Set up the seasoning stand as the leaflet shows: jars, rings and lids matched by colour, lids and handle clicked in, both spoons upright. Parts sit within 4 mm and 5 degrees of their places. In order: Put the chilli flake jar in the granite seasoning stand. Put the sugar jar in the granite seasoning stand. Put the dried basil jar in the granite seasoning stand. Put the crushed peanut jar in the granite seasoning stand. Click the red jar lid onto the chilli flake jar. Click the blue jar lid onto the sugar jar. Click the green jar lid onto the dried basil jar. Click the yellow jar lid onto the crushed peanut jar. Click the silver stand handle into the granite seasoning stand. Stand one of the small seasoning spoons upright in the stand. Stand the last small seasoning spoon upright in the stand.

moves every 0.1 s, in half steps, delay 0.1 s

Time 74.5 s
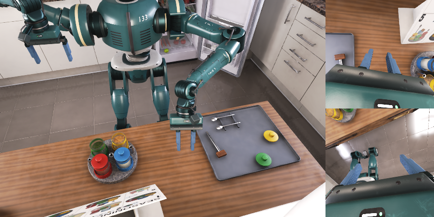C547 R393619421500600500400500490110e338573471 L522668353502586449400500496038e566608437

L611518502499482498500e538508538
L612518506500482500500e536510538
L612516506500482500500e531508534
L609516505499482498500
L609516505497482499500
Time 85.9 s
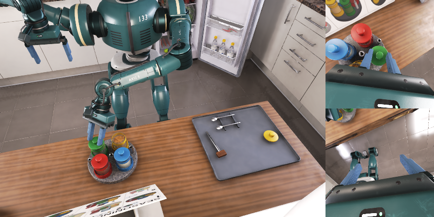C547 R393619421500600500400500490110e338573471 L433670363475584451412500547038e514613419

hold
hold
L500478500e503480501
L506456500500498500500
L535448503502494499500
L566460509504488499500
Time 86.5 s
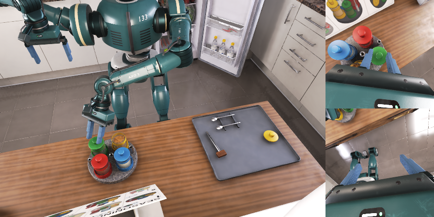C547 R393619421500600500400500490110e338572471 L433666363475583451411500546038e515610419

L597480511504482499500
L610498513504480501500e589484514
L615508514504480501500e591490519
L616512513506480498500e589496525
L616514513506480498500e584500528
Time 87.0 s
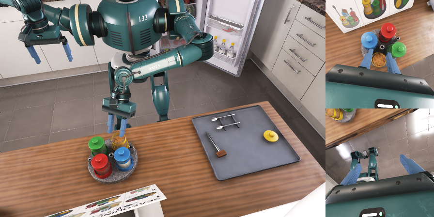C547 R393619421500600500400500490110e338573471 L457661366482585450405499532038e535605422

L616516513504478499500e581498533
L616516513504478499500e579500539
L619516514504478499500e578504543
L617514515504480499500e576504548
L615514514501480497500e567506549
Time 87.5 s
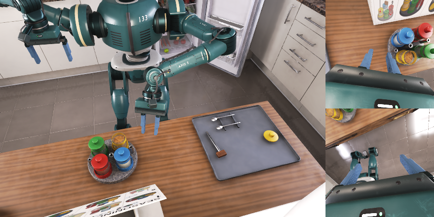C547 R393619421500600500400500490110e338573471 L489665369492587451401499513038e558605431

L616514513501478497500e565506554
L615514514502478499500e559502556
L615514515502480499500
L615512514501480497500
L617516515501478497500
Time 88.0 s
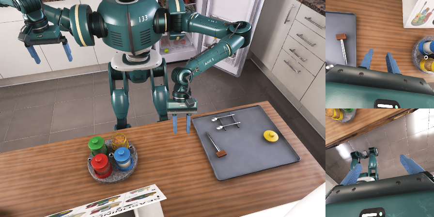C547 R393619421500600500400500490110e338573471 L519669373502587451400499494038e575606446

L617514515499478498500
L617514515499480498500e538504563
L617514515499480498500
L616512513499478498500
L615512514497478499500
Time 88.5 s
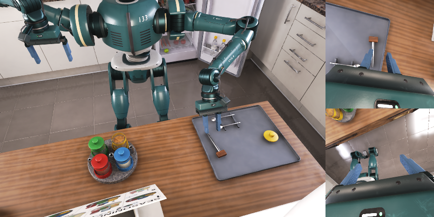C547 R393619421500600500400500490110e338573471 L550672377512587453403501476038e586609462

L615512514497480499500
L617512515497478499500e516504545
L617514515497478497500e513504538
L615512514497480497500e508506531
L616516517497480497500e508508529
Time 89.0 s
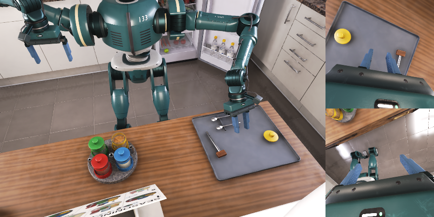C547 R393619421500600500400500490110e338573471 L581676380522586454410501457038e591612474

L613514516495480498500e506506523
L609518516495480498500
L595518512497482499500
L573518509497486499500
L549514507497492499500
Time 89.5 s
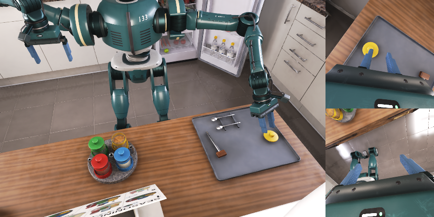C547 R393619421500600500400500490110e338573471 L610680384532584457419500441038e593613480

L525508504
L507502502499498498500
L500500500
hold
hold
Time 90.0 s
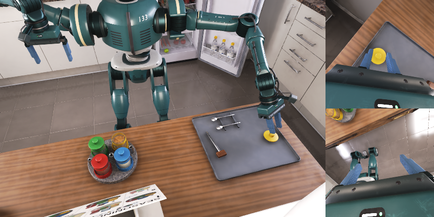C547 R393619421500600500400500490110e338573471 L617682385534583457421500438038e593614480

L497520499
L497540499
L498546501501500502500
L500538500
L500522500
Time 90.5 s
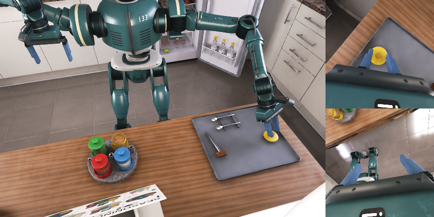C547 R393619421500600500400500490110e338573471 L616689385534584457421500438038e592616478

hold
hold
L500500500500500500462
L500500500
hold
hold
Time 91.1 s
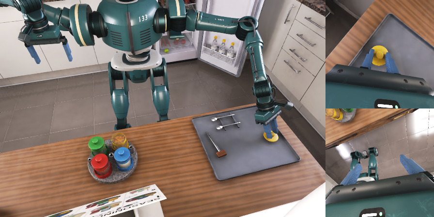C547 R393619421500600500400500490110e338573471 L616692385534584457422500438028e592617477

hold
hold
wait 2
L500478500
L496456499
L469446496500506500500
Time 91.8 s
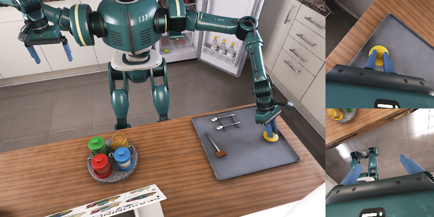C547 R393619421500600500400500490110e338573471 L616690385534584457421500438020e592616478

L439452494503512501500
Re502500499 L412462490504516501500e500484500
L399474488504520501500e499488492
L390482487504522501500e495488485
L389486490505520502500
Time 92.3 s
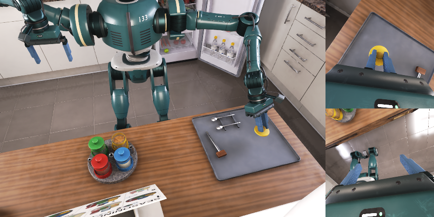C547 R393619421500600500400500490110e338573471 L599679383529585455415501448020e593613479

L389488490503520503500
L388488488503520503500
L388488488503522501500
L390488489503522501500
L390488489501520502500e483488455
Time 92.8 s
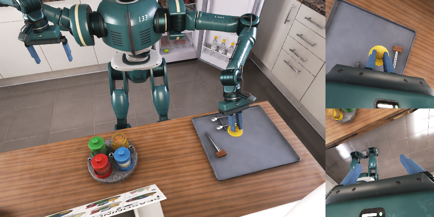C547 R393619421500600500400500490110e338573471 L569675380519586453406501465020e590611472

L389488490501520502500e479482450
L389488490501522502500
L389488490501522502500
L390488489501520502500
L388488488501520502500
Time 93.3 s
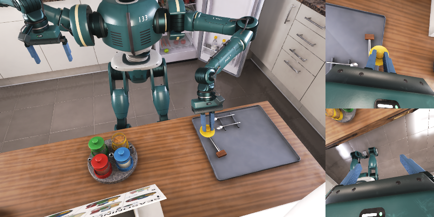C547 R393619421500600500400500490110e338573471 L540672378509587451401501483020e584609458

L386488488501522502500e458488440
L389488490498522501500e452488440
L389486490498520501500e448490442
L391488491498520501500e445494445
L389486490499522503500e439490447
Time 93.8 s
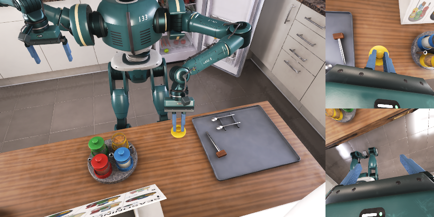C547 R393619421500600500400500490110e338573471 L511669375499587450400500502020e572606442

L389486490499522503500
L389486490496520501500
L389488490496520501500
L389488490496522501500e424496458
L391490491496522501500e426496464
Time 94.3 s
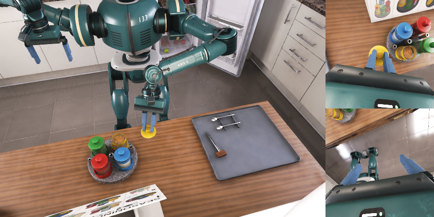C547 R393619421500600500400500490110e339573471 L481665372489586450402500521020e554605429

L397494491496518501500e428502470
L408498491496516501500e435506476
L430502494496514501500e450508483
L454502497496510501500e467506490
L476502498
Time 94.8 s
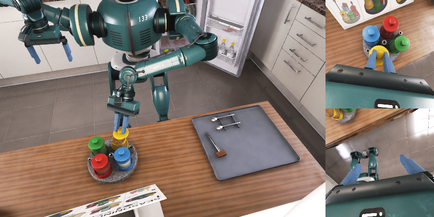C547 R393619421500600500400500490110e338572471 L456664370480584450407500537020e536606422

hold
L500500500
hold
hold
hold
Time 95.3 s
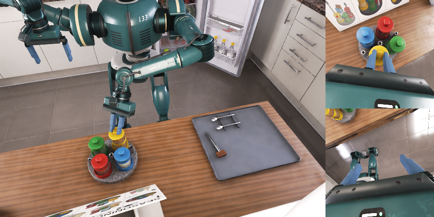C547 R393619421500600500400500490110e338573471 L453664370479584450408500539020e534606421

L503514501499500498500
L503526503
L501528504
L501522502
L500520500
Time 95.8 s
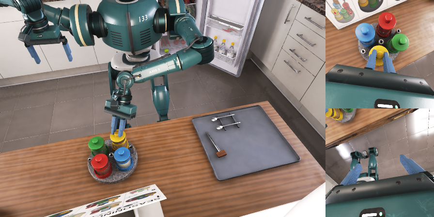C547 R393619421500600500400500490110e338573471 L453669370479584449408501539020e534609421

L500520500
L500518500
L503522501
L503522501
hold
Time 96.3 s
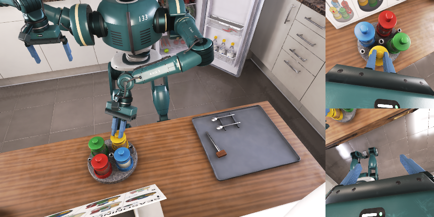C547 R393619422500600500400500490110e338573471 L453671370479583448408501539020e534610421

L503514501
L503506501
L501500502
L501494502
hold
hold
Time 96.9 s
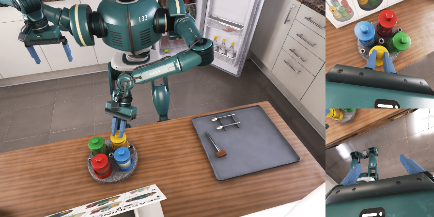C547 R393619421500600500400500490110e338573471 L453671370479584449408501539020e534610421

L502496499
hold
hold
hold
L500502500
L500506500
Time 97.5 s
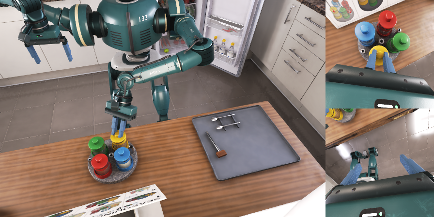C547 R393619421500600500400500490110e338573471 L453670370479584449408501539020e534610421

L500506500e496494499
L500502500500500500518e496490499
Le500498500
hold
hold
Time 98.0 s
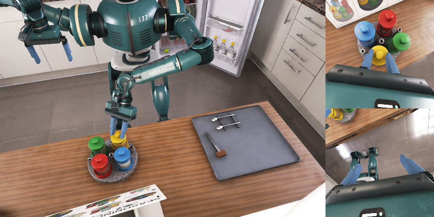C547 R393619421500600500400500490110e338573471 L453671370479584449408501539038e534609421

hold
hold
L500484500
L500466500
L500452500
L500448500
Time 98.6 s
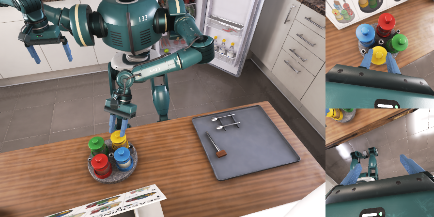C547 R393619421500600500400500490110e338573471 L453666370479584449408501539038e534608421

L500454500
L500466500
L500484500
hold
hold
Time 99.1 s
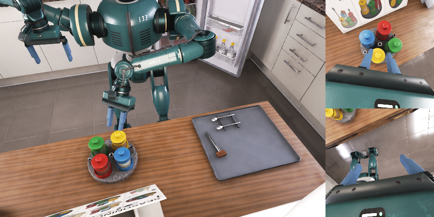C547 R393619421500600500400500490110e338573471 L453658370479584449408501539038e535603422

R500498500 L500498500
R500490500e499492498 L500488500e498482501
R500474500e499474498 L500472500e498466501
R500460500e500460500 L500460500e498458501
R500454500e500456500 L500456500e498458501
R500458500e500458500 L500460500e498460501
